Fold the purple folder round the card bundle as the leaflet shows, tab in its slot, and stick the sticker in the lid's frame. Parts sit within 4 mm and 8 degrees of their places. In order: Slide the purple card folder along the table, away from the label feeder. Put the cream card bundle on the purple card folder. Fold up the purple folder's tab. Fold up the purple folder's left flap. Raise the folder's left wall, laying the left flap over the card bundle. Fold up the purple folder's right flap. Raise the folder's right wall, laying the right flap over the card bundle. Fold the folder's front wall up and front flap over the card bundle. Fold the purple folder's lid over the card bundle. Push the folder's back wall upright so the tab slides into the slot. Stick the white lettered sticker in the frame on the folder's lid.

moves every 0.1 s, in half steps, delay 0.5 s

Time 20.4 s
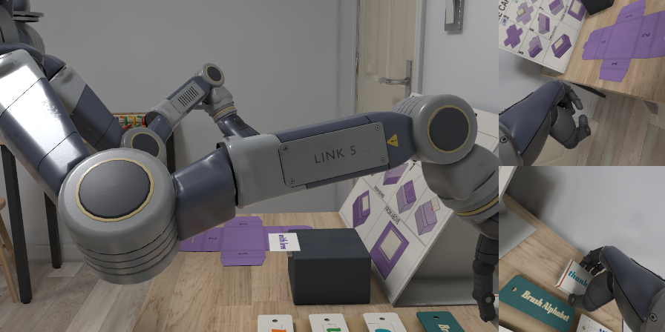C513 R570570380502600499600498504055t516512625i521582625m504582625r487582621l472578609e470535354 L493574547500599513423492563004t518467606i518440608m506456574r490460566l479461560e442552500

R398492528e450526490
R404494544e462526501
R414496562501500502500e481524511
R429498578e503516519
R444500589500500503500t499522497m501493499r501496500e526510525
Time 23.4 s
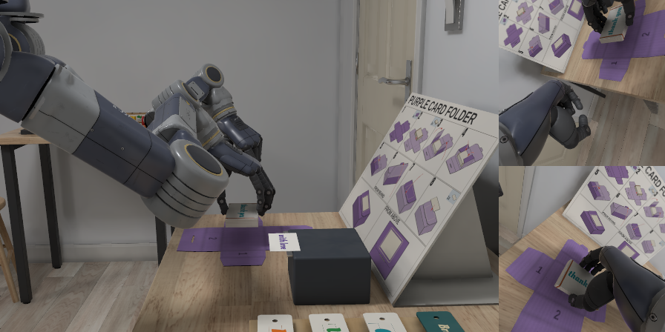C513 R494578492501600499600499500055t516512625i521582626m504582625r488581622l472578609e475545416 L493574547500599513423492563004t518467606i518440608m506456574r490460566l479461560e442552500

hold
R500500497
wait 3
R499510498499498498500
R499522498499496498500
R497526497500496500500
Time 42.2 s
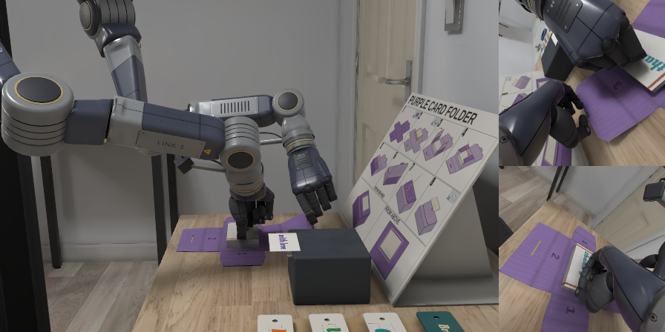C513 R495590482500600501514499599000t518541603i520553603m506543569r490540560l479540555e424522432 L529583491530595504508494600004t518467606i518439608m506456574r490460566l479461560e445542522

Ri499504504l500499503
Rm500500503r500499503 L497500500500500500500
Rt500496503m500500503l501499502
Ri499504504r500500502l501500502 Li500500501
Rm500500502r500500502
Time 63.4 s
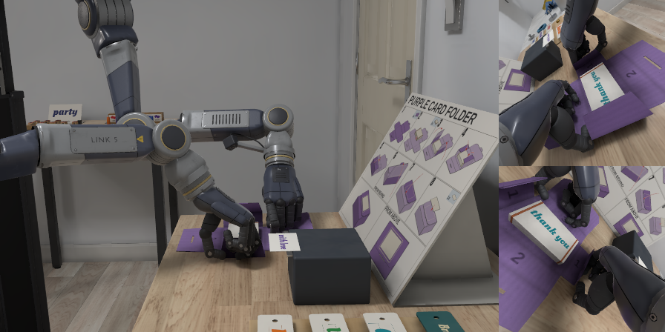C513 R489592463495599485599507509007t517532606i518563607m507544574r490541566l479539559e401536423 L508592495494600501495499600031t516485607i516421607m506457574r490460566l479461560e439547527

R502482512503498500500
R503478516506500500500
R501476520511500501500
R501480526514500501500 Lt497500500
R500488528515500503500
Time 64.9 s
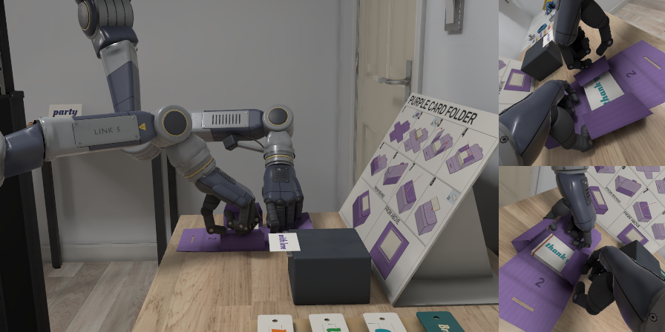C513 R489586475494600503599506509006t517532606i518562607m507544574r490541566l479539559e402537425 L508592495494600500495499600031t516484607i516421608m506457574r490460566l479461560e439547527

hold
Li500500501
hold
Ri499502502 Li500501501
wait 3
Lt497501501
hold
hold
R501492476t500492501i499511501
R501478460500500503500t497484502i497521500e492486475
R493466461498490501500i498515499e489480468
R483462467496480501500t499492500i499505499e483480464
R475466477496472498500e479482466
R470474486496468498500i500498499
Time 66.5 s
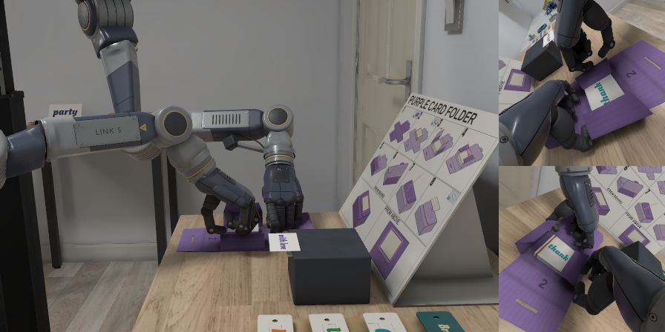C513 R489586476494600503599506509007t517532606i518563608m507544574r490541566l478539559e402537425 L508592495494600500495499600031t516484607i516421608m506457574r490460566l479461560e439547527

R470484499497466500500
R471496509498464501500
R470502514500464500500
R469502516501466502500
R469502516501466502500
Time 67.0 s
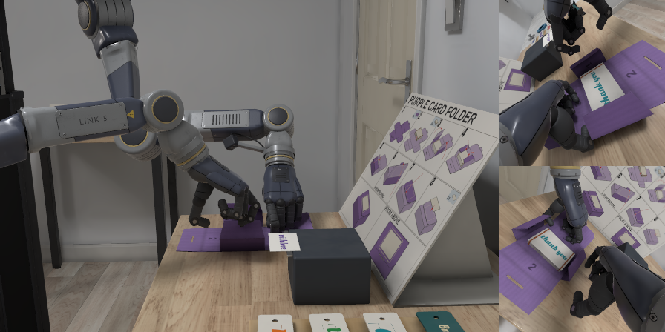C513 R485578467494600500597506522031t515516608i516580608m507544574r490541566l479539559e398533417 L508592495494600501495499600031t516485607i516422608m506457574r490460566l479461560e439547527

R470504517500464500500
R470502517502464499500
R469502516503466500500
R470504514500466500500e498488488
R473506518500466500500 Li499501501
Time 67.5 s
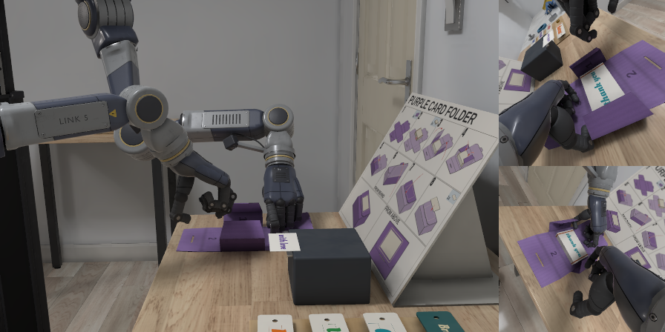C513 R476576468495600496585506552031t516516607i516578607m507544574r490541566l479539559e393530413 L508592495494600501495499600031t516485607i516422608m506457574r490460566l479461560e439547527

R477508522501464502500
R481510524501464502500
R485514526500466500500
R490516529500466500500
R493518532498464501500 Lt497500501
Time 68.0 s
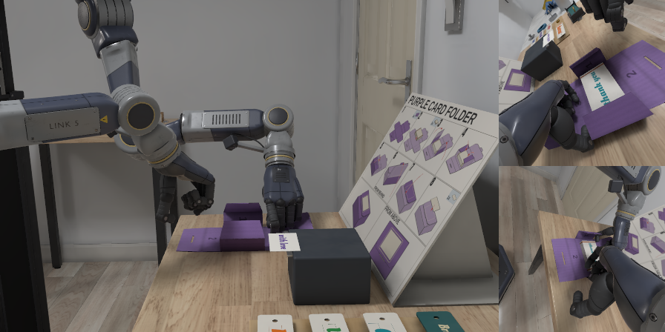C513 R468576472497600496563505577031t516516607i516578607m507544574r490541566l479539559e391529410 L508592495494600501495499600031t516485607i516422608m506457574r490460566l479461560e439547527

R493518532498466501500
R494520534500466500500
R495520531501466502500e533496517
R497520524501472502500e529496515
R499522517500482500500e519500513
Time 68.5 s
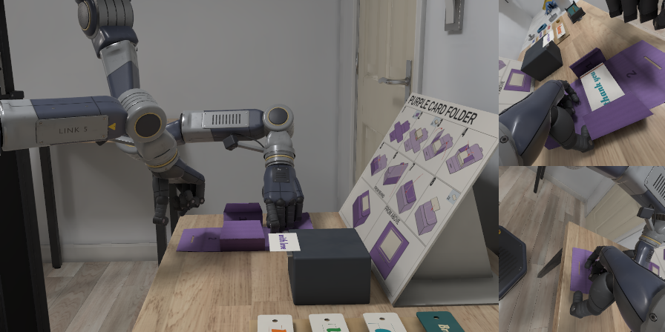C513 R462579479499600495535505594031t516516607i516578607m507544574r490541566l479539559e395528411 L508592495494600501495499600031t516485607i516422608m506457574r490460566l479461560e439547527

R501528510500490500500
R501532504
R501522502
hold
hold
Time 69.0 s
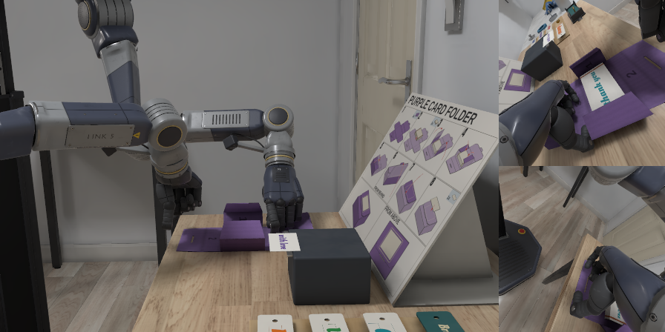C513 R461584487500600495504505600031t516516607i516578607m507544574r490541566l479539559e404527415 L508592495494600500495499600031t516485607i516422608m506457574r490460566l479461560e439547527

Li500501500
R503502500
R503506500
R504510502
R506514500 L497524503498502501500
R507512502
R508508501 Li499500501
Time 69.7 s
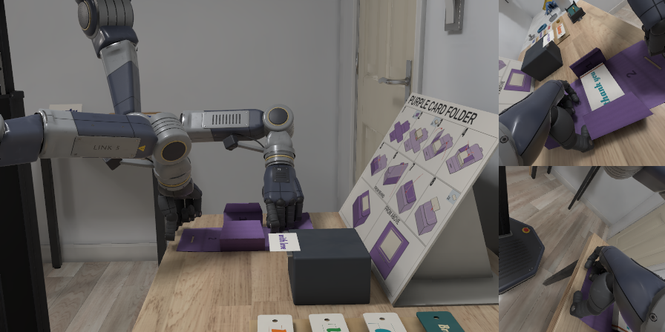C513 R460590488500600495500505600031t516516607i516578607m507544574r490541566l479539559e405529418 L508592495494600500495499600031t516485607i516422608m506457574r490460566l479461560e439547527

R510502502
R511502501
R512502498i500501501
R509502498
hold
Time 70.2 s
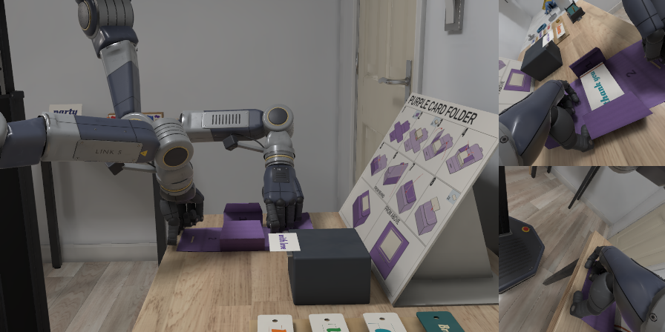C513 R462592488500600495500505600030t516516607i516578607m507544574r490541566l479539559e405529419 L508592495494600501495499600030t516484607i516422607m506457574r490460566l479461560e439547527

R507496499 Lt497501502
R507490499i498501501
R509482498i498501501
R512478498 Lt497502502i499499501
R517474499500502494500
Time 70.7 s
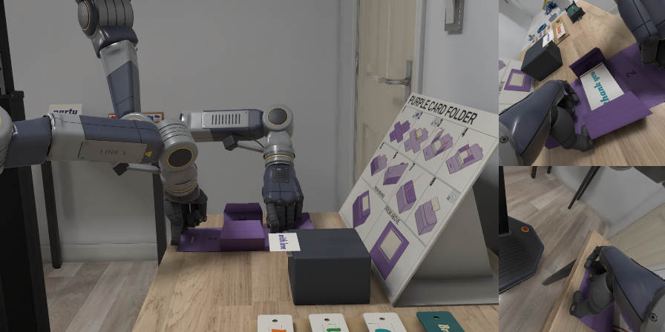C513 R463592489500600495499505600030t516516607i517578607m507544574r490541566l479539559e407529420 L508592495494600501495499600030t516484607i516422607m506457574r490460566l479461560e439547527

R520474499500502487500i498501500
R521480498499502480500e491492486
R521488498499502474500e481498484
R520492499500500469500i498502501e473506486
R519496497500500466500
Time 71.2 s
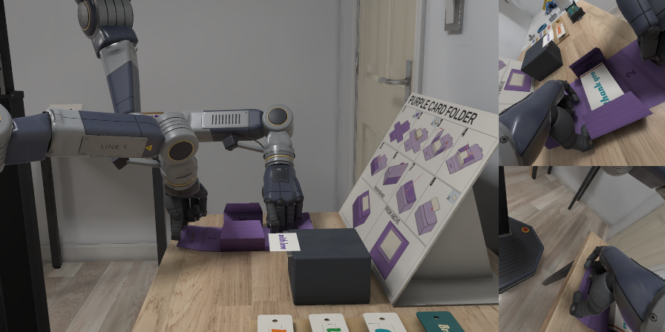C513 R463589489500600495499505600030t516516607i517578608m507544574r490541566l479539559e407528419 L508592495494600501495499600030t516484607i516422607m506457574r490460566l479461560e439547527

R517498499500500472500
R514502498499500480500
hold
hold
hold
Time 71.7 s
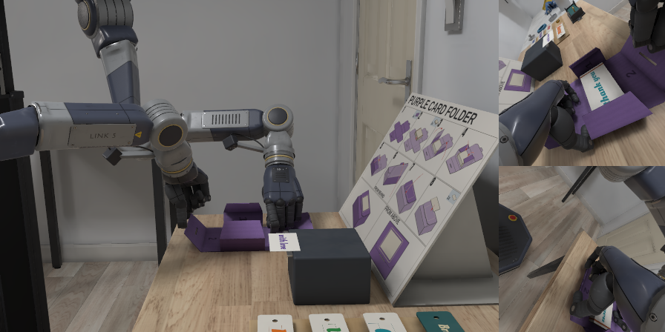C513 R468583489523597496499505600030t516516607i516578607m507544574r490541566l479539559e401528415 L508592495494600501495499600030t516484607i516422607m506457574r490460566l479461560e439547527

R503508500502502493500t499493509i496513514 Li499498501
R501512502505502488500t499487516i496517519
R500518500504502486500t495489515i497514517 Lt497502502
R507532496501502489500t501491509i499516510
Rt502492503i499521504
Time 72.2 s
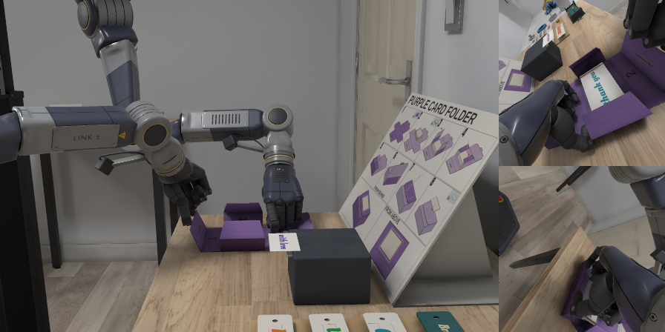C513 R470582489534594496499505600030t516516607i516578607m507544574r490541566l479539559e399530415 L508592495494600501495499600030t516484607i516422607m506457574r490460566l479461560e439547527

R520540493t503491500i501516499
R519524495t511491500i501503498 Lt501502502
R511488501t503498500i501506499
R511480501t501509501i501497501m500500498r500500499l500500499
R514480501503500500500t500518500i501486501m500500497r500500497l501500497
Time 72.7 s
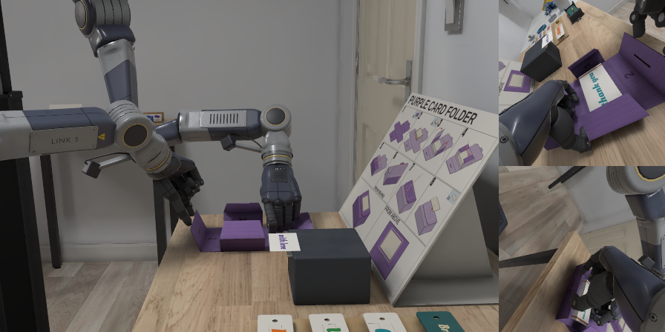C513 R467579490545589501500499600031t511514623i514575627m507544574r490541566l479539559e391533414 L507592495495600500495499600031t512484607i516421608m506457574r490460566l479461560e439547527

R517484499506500500500t500520499i501481500m500500497 Lt497502502
R520488496510502499500i500486499m500500497r500500497l501501497 Li499500501
R520494496518504500500t500506499m500500497r500500497l500500498
R522500495526508499500t499496501i499501500m500500497l500500498
R520504493529512497500t499477501i498518498m500500505r500500502l500498503
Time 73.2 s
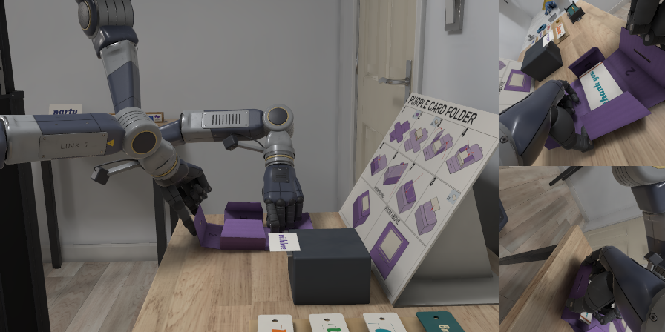C513 R472581490544590500501500600042t516510625i516590627m507544573r490541565l478539559e394532415 L508592495494600501495499600031t516485607i516421607m506457574r490460566l479461560e439547527

R519504492529516497500t498473500i497521497l500499503e463530518
R518506493526518497500t497476499i498514498e466528521
R519506495521518498500t497484498i500502500r500500502l500500502
R519508497507520499500i501497501r500500502
R523514499491522502500t498492499i501496501r500500502
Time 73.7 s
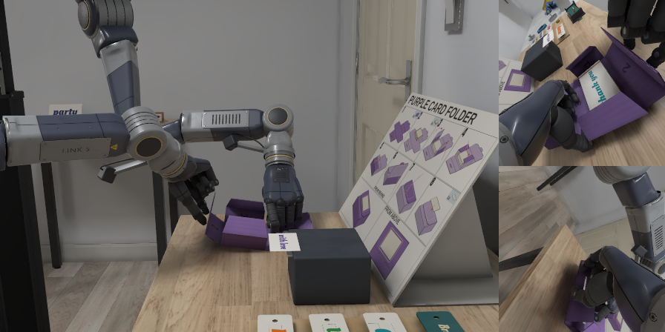C513 R476579489544589511503487599019t517526624i517575627m507544568r490540561l479540555e392534416 L508592495494600500495499600031t516485607i516421608m506457574r490460566l479461560e439547527

R518518503481518505500
R513520502477514507500t498494499i500497500
R510520502477508507500t497494499
R504518502481502505500t497496499e524492498
R503514497
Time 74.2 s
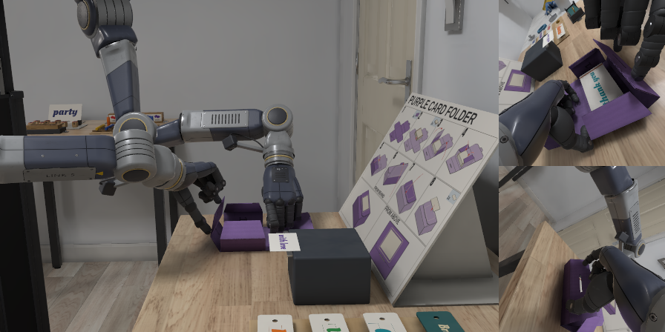C513 R480578489549585518521469593052t516501624i515592625m507544574r490540565l479538559e385540420 L508592495494600500495499600031t515485607i516421608m506457574r490460566l479461560e439547527

Rt497500500
Rt496501500
R503508497t497502500i501497501
Rt497502500
Rt497503500 Li499500500
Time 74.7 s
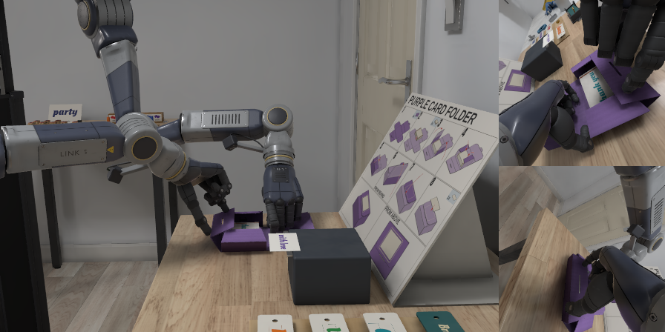C513 R481581489545589497531487594055t516498624i515591625m507544574r490540566l479538559e391538420 L508592495494600500495499600031t515485607i516421608m506457574r490460566l479461560e439547527

R502508499502500499500t497504500 Li499500500
R500508497504502499500t497504500 Li499500500
R500508497507502499500t497505501i500498500 Li500500501
R502508499504502499500t499504501
R506508500500498500500t500505501
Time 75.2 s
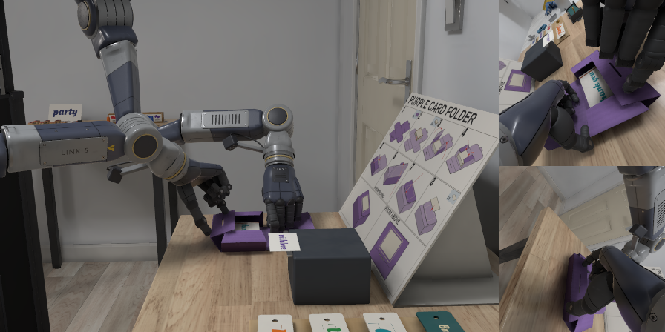C513 R481581489545589497531487594053t515499624i515590626m507544574r490540566l479538559e391538420 L508592495494600500495499600031t515485607i516421608m506457574r490460566l479461560e439547527

R507508502498494501500
R510508502497494503500t501505500
R510508502496494501500t501505500
Rt501506500 Li500501500
Rt501507501i501500500
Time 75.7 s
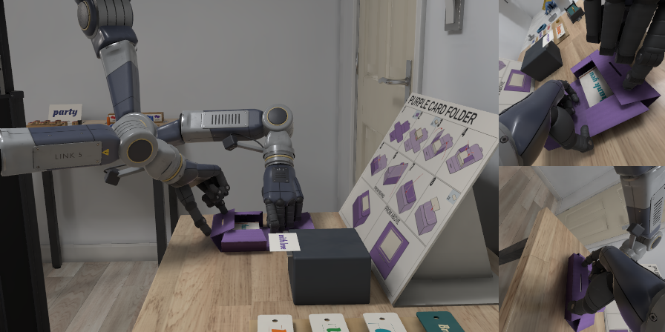C513 R480581489547589499533484593050t512502624i515589626m507544574r490540566l479538559e388539420 L508592495494600501495499600031t515485607i516421608m506457574r490460566l479461560e439547527

hold
R504510502t501508501
Ri501501500 Li500500501
R504510502500498503500
R503506503495498504500t500509500
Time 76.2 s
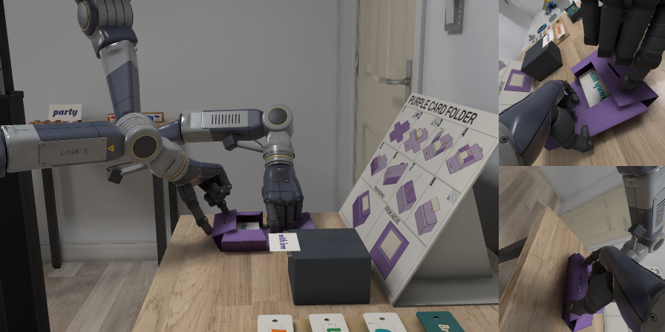C513 R481580489546589498530487594051t514501624i515589626m507544574r490540566l479538559e391538419 L508592495494600501495499600031t515485607i516421608m506457574r490460566l479461560e439547527

R503504503493502504500i500500499 Li500499500
R501504507494506502500
R498504507497508503500
R497504503502510499500t499502501
R498506501507508496500t500497501i501500501
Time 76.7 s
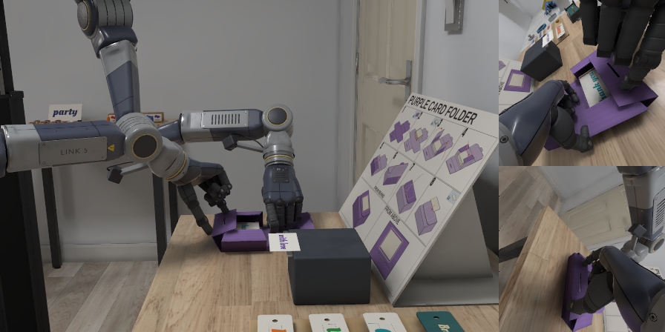C513 R481580489546589497531487594050t515502624i515590625m507544574r490540566l479538559e391538419 L508592495494600501495499600031t515485607i516422607m506457574r490460566l479461560e439547527

R500508500510502497500t500494500
R502508499509498498500 Li499500501
R504506499503492500500
R507502499498488501500
R506500500496488501500i500501500e524478482
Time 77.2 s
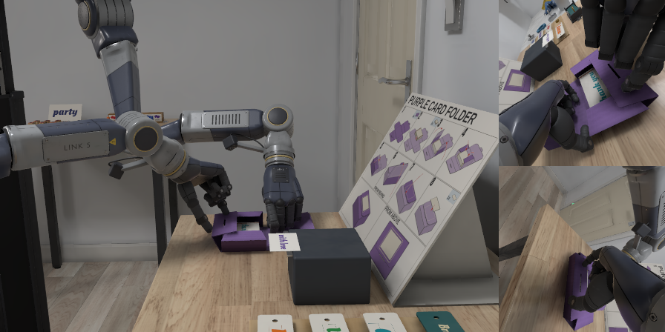C513 R481581489544589492537490592043t515509625i515590624m507544574r490540566l479538559e389540422 L508592495494600501495499600031t515484607i516422607m506457574r490460566l479461560e439547527

R504500502494492502500
R504500502496496501500 Lt498502503i499499501
hold
Rt497500500
hold
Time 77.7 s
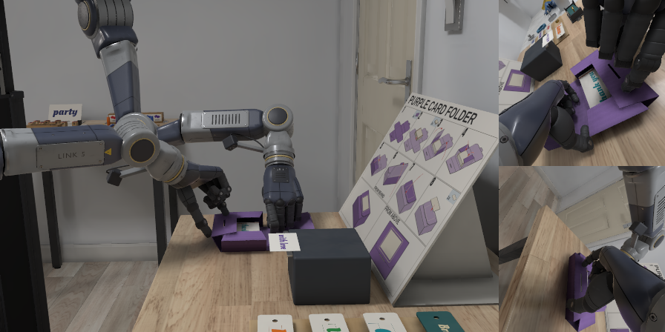C513 R481581489546589498532485594048t516503625i515590625m507544574r490540566l479538559e391537419 L508592495494600501495499600031t515485607i516422607m506457574r490460566l479461560e439547527

Rt497500500 L498520504t497507507i498493509
L500502503t497512513i498484518e502496493
Rt496500500i501500501 L500480503t495514516i499486518
Rt496500499 L501460502t499509511i500487512
Rt497501499 L506446495501502502500t505502504
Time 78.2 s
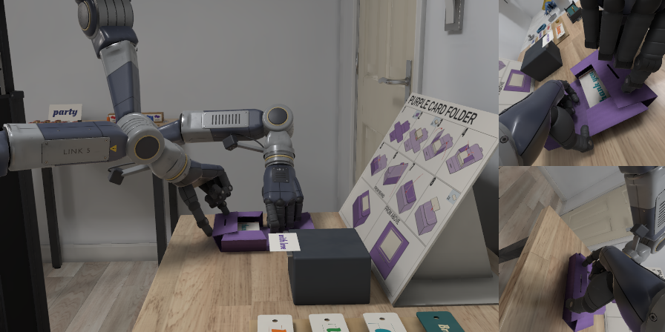C513 R482581489546589498530487595049t517503625i515590625m507544574r490540566l479538559e392536418 L508592495494600501495499600031t515485607i516422607m506457574r490460566l479461560e439547527

Rt500501500 L524432488t504499501i501499499
Rt502500501i501499500 L540440482i500499498
L560458475
Rt501500500i500498499 L576478472501500502500i499499499
L580500480501500504500
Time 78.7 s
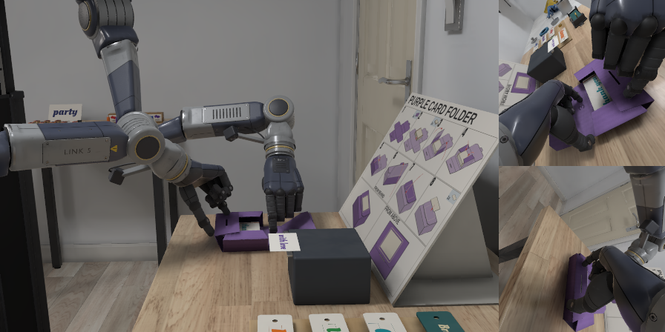C513 R482581489545589498530487595050t514503624i515591626m507544574r490540566l479538559e392536418 L508587495493600500495500600050t511498624i515411627m506457574r490460566l479461560e440546525

L570520493500500506500
L545534501
L521542500
L506544500499500498500
Ri500498501 L500538500
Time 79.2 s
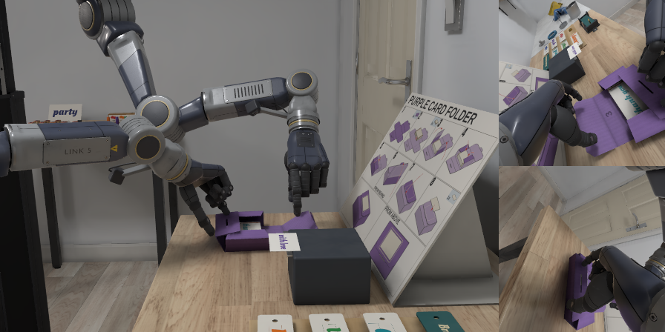C513 R482581489545589498529487595049t515503625i516591626m507544574r490540566l479538559e392536418 L522574489492600500496499600049t515497625i515410626m506457574r490460566l479461560e454536520

L497522500
hold
hold
hold
hold
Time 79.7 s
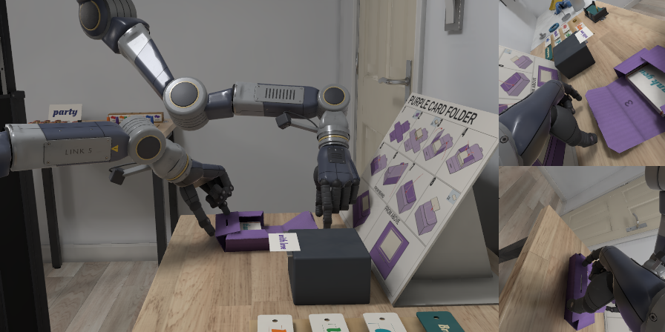C513 R482581489545589498529487595049t515503624i515591625m507544574r490540566l479538559e392536418 L533583488489599500497499600049t515497625i515410626m506457574r490460566l479461560e466529524

hold
L497498503
Ri500498500
hold
hold
hold
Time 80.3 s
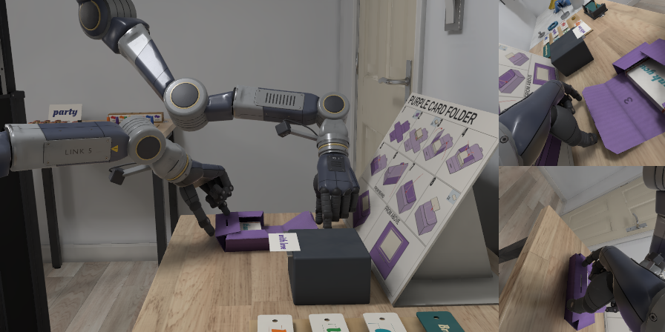C513 R482581489545589498529487595049t515503624i515590626m507544574r490540566l479538559e392536418 L533585488490599500497500600049t515497625i515410626m506457574r490460566l479461560e466529524

L487496500501500507500e503490495
L477492501499500514500
L470488499497500518500
L467486501498500520500
L464484501500500521500i500501500
L463482500501500520500t500495500i501507500m500500499r500500499l500500499
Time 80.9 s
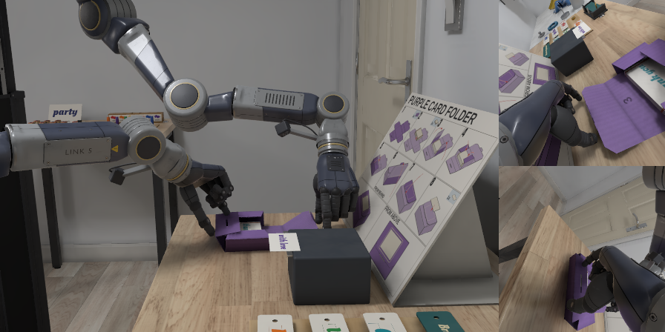C513 R482581489545589498529487595049t515503624i515590625m507544574r490540566l479538559e392536418 L533585489489599500496499600049t515497625i515410626m506457574r490460566l479461560e466530524

L463482500506502516500t500490500i501512500m500500497r500500497l501500497
L465486498513502510500t500488500i501512500
L469488497521498506500t500504500i500493500m500500502r500500501l500500501
Ri500499500 L472488498527492504500i500487500m500500503
L475492498528488502500t501510499i500487499
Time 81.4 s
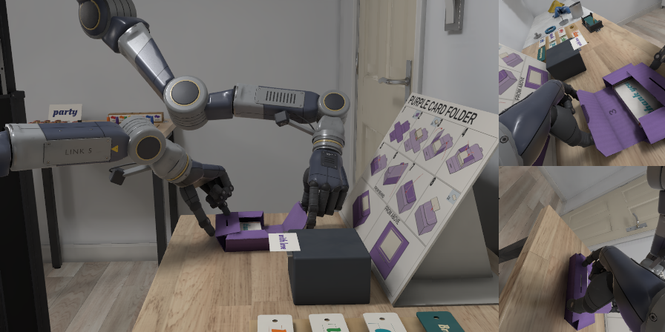C513 R482581489545589498529487595049t515503624i515590625m507544574r490540566l479538559e392536418 L523581488470595499496500600047t515496625i515411625m506456574r490460566l479461560e465528523

L479498500528484502500t501506499i500493499
L483502501529480504500t501504499
Ri501499500 L484506503528480505500i501499500
L484506503522484505500t501500500i501502500
L481504503515486503500t500498500i501504501
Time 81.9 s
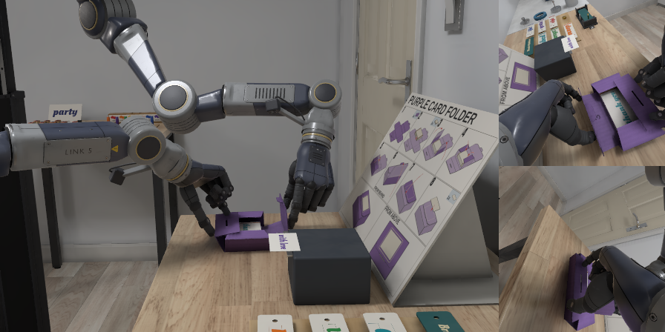C513 R482581489545589498529487595049t515503624i515590625m507544574r490540566l479538559e392536418 L516578488464592514493483598047t514494625i515409625m506457574r490460566l479461559e461530520

L477498504503486500500i501505501
L471496503494486500500i502506502
L470498505490484498500i501506501
L471500506489484496500t500499501
L473502505490484498500i501504500
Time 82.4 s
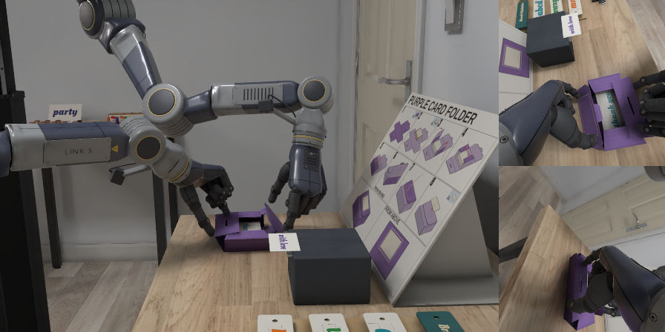C513 R482581489545589498529487595049t515503624i515590625m507544574r490540566l479538559e392536418 L511579489457586529477459588053t515498624i514404624m506456574r490460566l479461560e456532517

Rt499500500 L480502504493488498500
L487502503496494498500
hold
Ri500499500 Li501503501
hold
